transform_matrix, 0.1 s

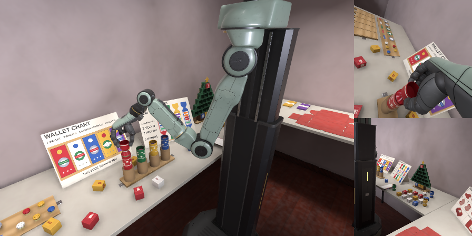R 391 -392 236, 2 0 -100, 70 -71 1, 38, tips 19 26 149, 32 82 150, 8 83 150, -14 51 68. Base. Camera 731 360 727, -62 -66 -42, -73 69 -2
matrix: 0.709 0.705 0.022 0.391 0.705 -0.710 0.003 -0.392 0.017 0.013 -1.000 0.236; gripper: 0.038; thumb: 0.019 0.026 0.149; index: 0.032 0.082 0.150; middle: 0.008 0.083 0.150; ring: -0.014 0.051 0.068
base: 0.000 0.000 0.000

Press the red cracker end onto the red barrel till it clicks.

matrix: 0.709 0.705 0.008 0.393 0.705 -0.709 -0.012 -0.390 -0.003 0.015 -1.000 0.230; gripper: 0.023; thumb: 0.023 0.055 0.141; index: 0.029 0.067 0.146; middle: 0.007 0.071 0.145
